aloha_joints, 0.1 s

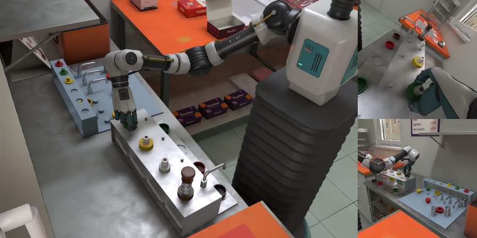R joints 37 35 73 66 -100 -68, 515 -391 936, 0 0 -100, 38 92 0, 46, tips 15 16 124, 24 77 125, 7 77 125, -10 40 66, -21 39 59. Torso joints 395. Base. Camera 1085 408 1834, -54 -52 -67, -74 67 7
[0.637, 0.607, 1.267, 1.151, -1.739, -1.189, 0.48, 0.015, 0.016, 0.124, 0.024, 0.077, 0.125, 0.007, 0.077, 0.125, -0.010, 0.040, 0.066, -0.021, 0.039, 0.059, 0.395, 0.000, 0.000, 0.000]

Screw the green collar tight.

[0.429, 0.665, 1.546, 1.065, -1.466, -0.662, 0.30, 0.016, 0.030, 0.122, 0.023, 0.071, 0.124, 0.006, 0.071, 0.124, -0.010, 0.040, 0.063, -0.020, 0.039, 0.056, 0.395, 0.000, 0.000, 0.001]
